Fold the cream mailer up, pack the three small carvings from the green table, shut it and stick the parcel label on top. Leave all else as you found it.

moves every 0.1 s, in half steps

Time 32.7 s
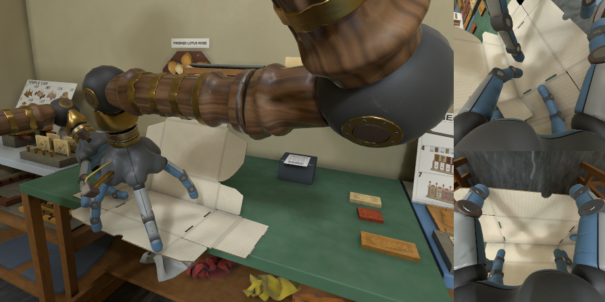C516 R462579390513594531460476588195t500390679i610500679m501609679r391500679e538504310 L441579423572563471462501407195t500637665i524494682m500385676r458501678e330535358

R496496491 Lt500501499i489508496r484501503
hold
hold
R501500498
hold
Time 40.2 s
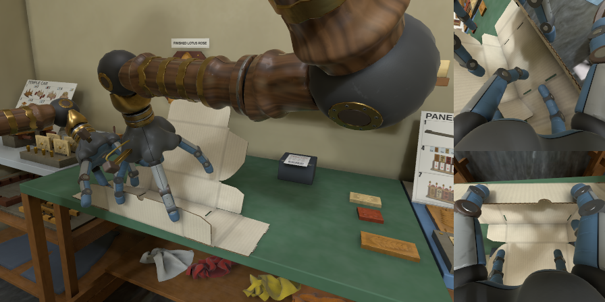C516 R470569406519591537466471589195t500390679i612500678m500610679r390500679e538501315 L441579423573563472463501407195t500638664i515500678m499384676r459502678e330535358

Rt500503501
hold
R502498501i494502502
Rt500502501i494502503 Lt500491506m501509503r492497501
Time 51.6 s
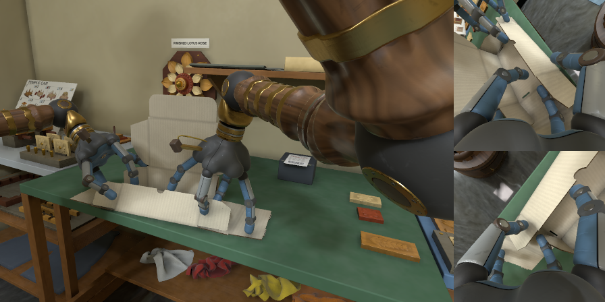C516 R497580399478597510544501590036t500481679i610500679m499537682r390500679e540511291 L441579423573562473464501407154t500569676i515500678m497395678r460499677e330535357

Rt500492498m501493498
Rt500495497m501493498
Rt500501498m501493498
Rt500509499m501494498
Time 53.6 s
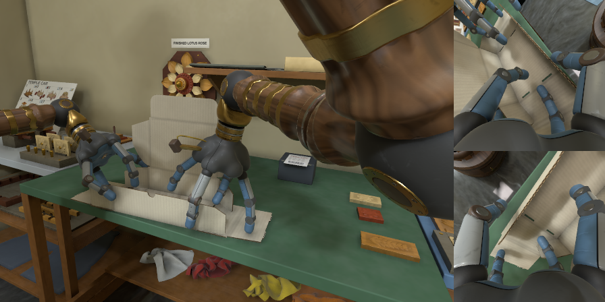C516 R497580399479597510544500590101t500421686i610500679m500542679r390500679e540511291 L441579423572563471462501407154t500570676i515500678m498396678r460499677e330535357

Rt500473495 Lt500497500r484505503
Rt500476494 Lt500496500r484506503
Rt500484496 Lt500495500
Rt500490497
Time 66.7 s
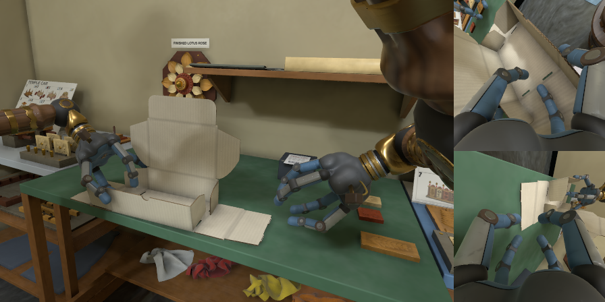C516 R544575393426561527480442579056t500463679i538500679m500538679r462500679e547506286 L441580423572563471462501407162t500583679i515500678m502402680r462500678e330535358

Lr486499503
Lr484498504
Lr484497504
Lr484496504
Lr484495504
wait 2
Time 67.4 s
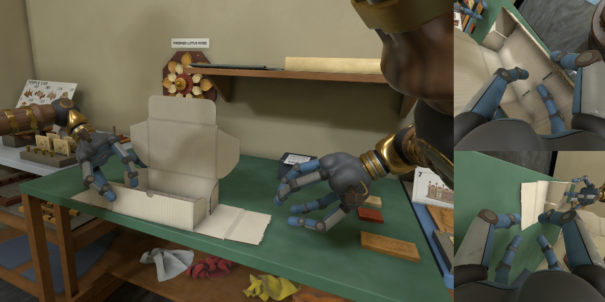C516 R544575393426561527480442579056t500463679i538500679m500538679r462500679e547506286 L441580423572563471462501408148t500570680i515500678m501402679r461500678e330535358

R493510496501502502500 L496506499493502481500
R490520493504504507500 L489500501488502470500
R488522490504504509500 L484494504486500467500
R489520489504504509500 L482492505487500465500
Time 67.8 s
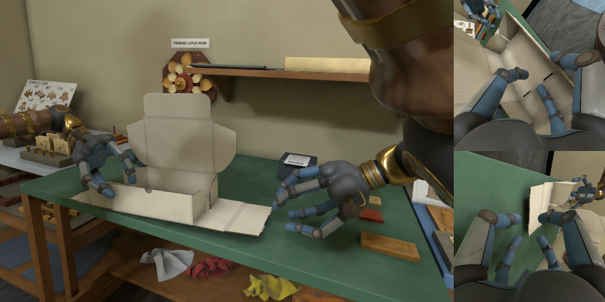C516 R542578392424557529485440578056t500463679i538500679m500538679r462500679e545509285 L440578424579552467461501408148t500569680i515500678m499401679r461499678e331535357

R491520489504504507500 L480490505485500465500
R491522489502502507500 L482490505486500467500
R493512494501502504500 L489496503492500477500
hold
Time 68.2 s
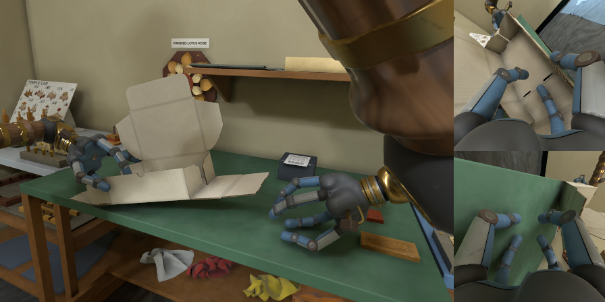C516 R541582390421553532490438578056t500463679i538500679m500538679r462500679e542511285 L437574425587535464461502408148t500569680i515500678m498401679r461499678e331536356

R496498499
L499506498
R494500500
R477498508
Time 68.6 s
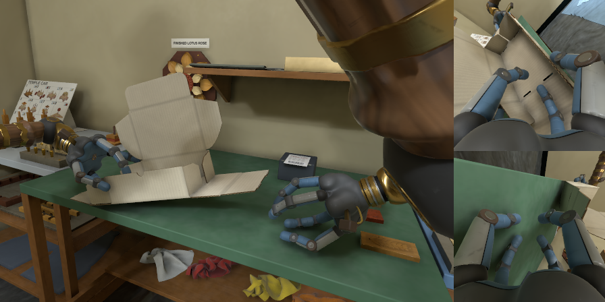C516 R541582390421553532490438578056t500463679i538500679m500538679r462500679e542512284 L437574425587534464461502408148t500569680i515500678m498401679r461499678e331536356

R454498516
R443498519e488514499 L504510495499500502500
R447498520e489510501 L508514494504500509500
R461496514e491506504 L513518491507500519500e496496507
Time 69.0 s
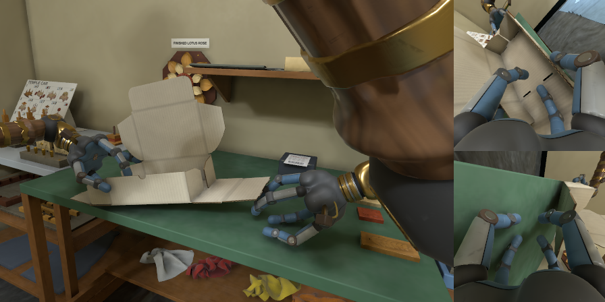C516 R530582394421553532490438578056t500463679i538500679m500538679r462500679e539515283 L437575424585539465461502408148t500569680i515500678m498401679r461499678e331536356

R473496509 L517520490509500526500e495494509
R470486510 L517520490511500526500e497496512
R461476514 L515520490510500524500e501496513
R447464518 L511516491506500516500r489502500e503496511
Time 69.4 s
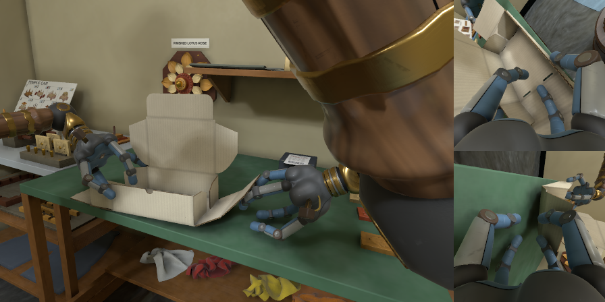C516 R523580397421553532490438578055t500463679i538500679m500538679r462500679e538517282 L441579423575559469461501408148t500568680i515500678m498400679r460498679e330535358

R437458524 L508512494504500509500r490504500e504496507
R430462526 Lr490506500e503498505
R428470526 Lr487506502
R435482523i500501500 Lr484506503
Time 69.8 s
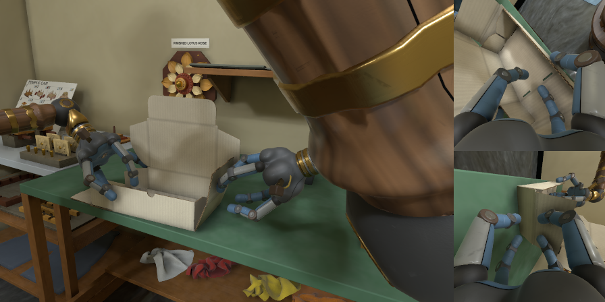C516 R511572402422553532490438578055t500463679i537500679m500538679r462500679e535519281 L441579423572563470461501408148t500568680i515500678m498401679r459500677e330534359

R445490520
R453500518499500496500i501501500
R458508515496500491500e501496513 L502512494
R466518511493500481500
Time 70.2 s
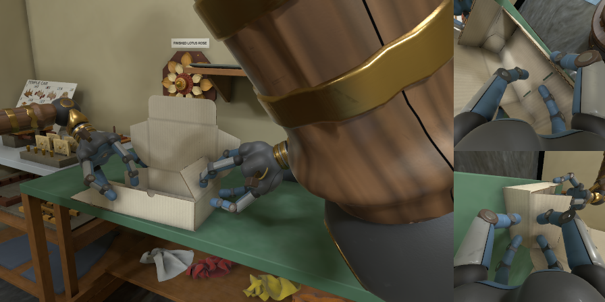C516 R499571406423556531488439578055t500463679i535498677m500538679r462500679e533520282 L441579423572563470461502408148t500569680i515500678m497401679r458501677e330534359

R475524508491500474500i504503502
R484518506493502479500
R493510502i503500502
Ri502498501m499500500
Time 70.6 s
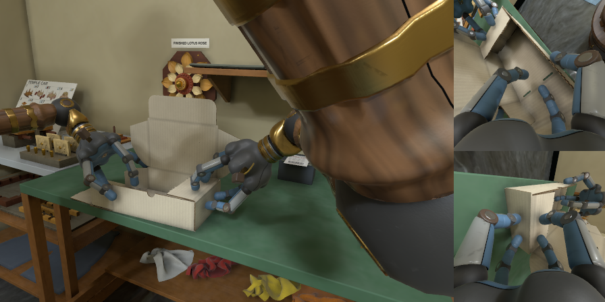C516 R496574407431566529481445581056t500463679i539503679m501538679r462500679e535518284 L441579423572563470461502408148t500569680i515500678m498401679r458502677e330534359

Ri501497501
Lt500493499m502512502r496499501
R498502499i500496501 L502506499t500498500m501504501r498500500
R498498499i500495501m498500500 L501502502t500501500i501500500m500499500r499500500
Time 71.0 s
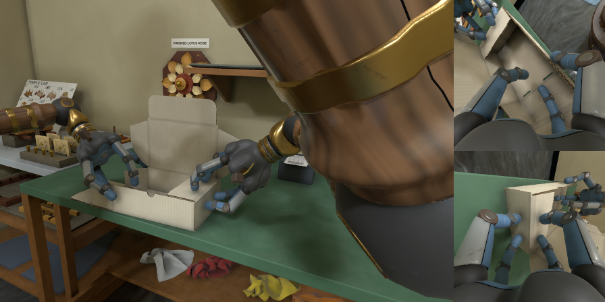C516 R496574407431566529481445581056t500463679i539503679m500538679r462499679e535518284 L441579423572563470461501408150t500570680i515500678m498401679r459502677e330534359

L500496506499498502500t500501500i502500500r497500500
R499500498i499495500 L496492507501498504500t500501500i503500500m500498500r496500500
Ri499495500m501500500 L490490506504498507500t500501500i503500500m500499500r496500500
R497502497i499494500 L486490504505498512500t500503500i508500500m500496501r491500501
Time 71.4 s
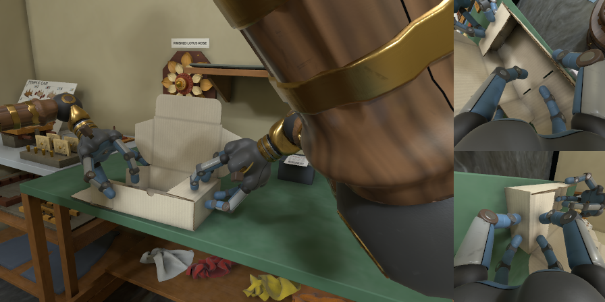C516 R496574408431566529481445581056t500463679i539502679m500538679r462499679e535518283 L440578425569567472462501407158t500574680i518500678m498396678r455502677e329533361

R496512499498498491500i498494500 L485490502506498516500t500509499i518500500m501492500r480499501
R493520502499496483500r501501499 L484492500508498517500t500516499i528500501m502492500r470499502
R491518504495498474500i498494499 L485494500508498517500t500517499i534500501m503495500r468499501
R489512501491500466500i497494499 L484494504508498517500t500515499i536500500m504498500r472499500
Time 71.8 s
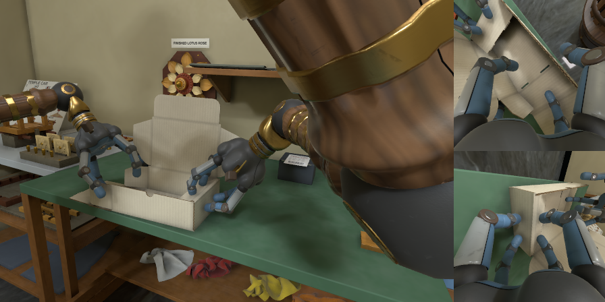C516 R495577408440576526473451583056t500463679i540501679m500538679r463500678e536517285 L437576426560576477464500407185t500592679i550500679m498387679r429501679e327532362

R489506501489502464500e526468526 L484496506508498517500t500513500i537500500r467499499
R490506499489502464500i496494499r500500501 L483498508508498517500t500516500i537500500m503500500r460499497
R492508500489502464500i496495499 L483502510508498517500t500510501i536500500m502501501r458499495
R494510500487502463500 L482504512507500519500t500505500i528500500m501501500r451499488e493480531
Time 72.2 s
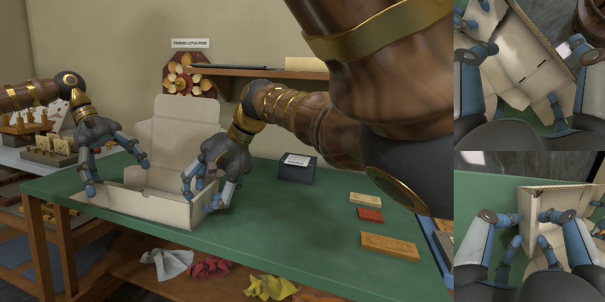C516 R494578408462590520464466587056t500463679i539498679m500538679r462500679e541511291 L434575428550585482466501406195t500609679i596500680m501388679r413500683e326530365

R493514502488502461500i496497499 L481508515507502519500t500502500i519500499m501502500r452500486
R493516502490502462500i496498499 L483512518506502516500t500501500r456500484
R493518502489502464500 L483514516504500514500m500501500r465499484
R495514503489502466500 L484512514505500512500t500499500r478499487
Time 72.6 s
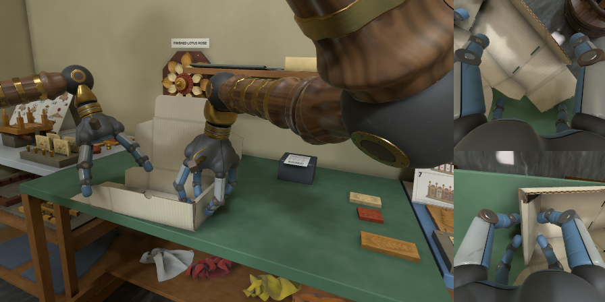C516 R493582409488598513458483589056t500462679i537498679m500538679r462500679e541506302 L430577432538591486465500406195t500610679i610500679m501390679r367500668e325525372

R496508499494502478500i498499499 L490502506504500507500m499500500r504500502
Ri498500500 L496496499m499500500r521500510
Ri499501500 Lm499500500r520500509
hold
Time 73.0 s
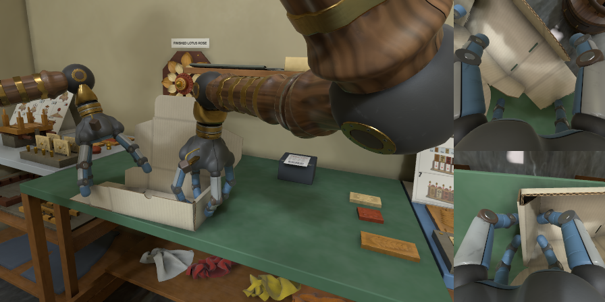C516 R493582409494599511458488590056t500462679i536499679m500538679r462500679e540504306 L429577432536593487465500406195t500610679i610500679m501390679r385500678e325525373

Lr505500501
Ri501500500
L500500500
L500500500
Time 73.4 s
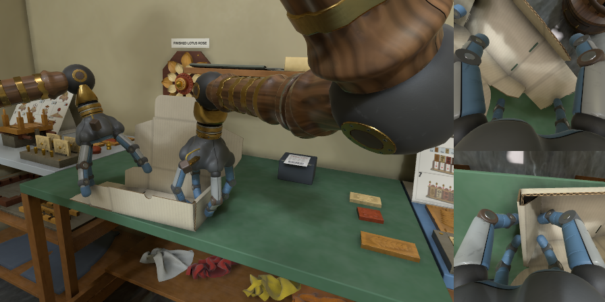C516 R493583409494599511458488590056t500462679i537500679m500538679r462500679e540504306 L429577432536592487465500406195t500609679i610500679m500390679r390500679e325525373

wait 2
Rt500505500m500495500r506500500
Ri501500500
R501500498499500498500t500500499m500495500r503500499
R501500498t500501500i499500500m499499500r503500499
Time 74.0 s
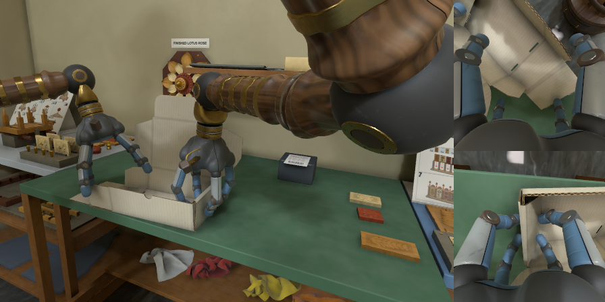C516 R493583409495599511458488590050t500465679i538500679m501535679r466500680e540504306 L429577432536592487465501406195t500610679i610500679m500390679r390500679e325525373

R501500496t500511495i485500494m499485493r517500492
R503500497501500498500t500522490i470500486m499471484r531500484
Rt500526485i463499478m499463477r538501476
R501498498t500517491i475499486m498475485r527503483
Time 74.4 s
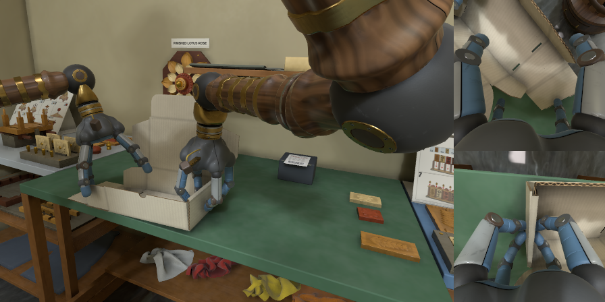C516 R494583408496599511458489590016t500481671i519503670m503517671r484496671e540504306 L429577432536593487465500406195t500610679i610500679m500390679r390500679e325525373

Rt500512494i482496490r521506487
R501498498499500498500i485493492m495481489r518509490
R501498496m494481488r518510489
Rt500512493i485492491r518511488
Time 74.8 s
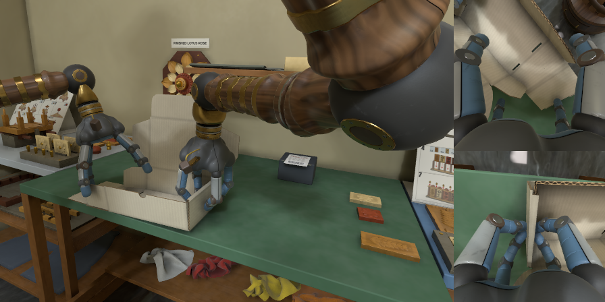C516 R494583408497599510458490590014t500482672i517504671m504516671r487494671e540504307 L429577432536593487465500406195t500610679i610500679m500390679r390500679e325525373

R502498499i484491490
R502500499i485490490r518512487e502494507
Rm493481487r518513487 Lr500501500
R501498496501500498500t500512492i485489490
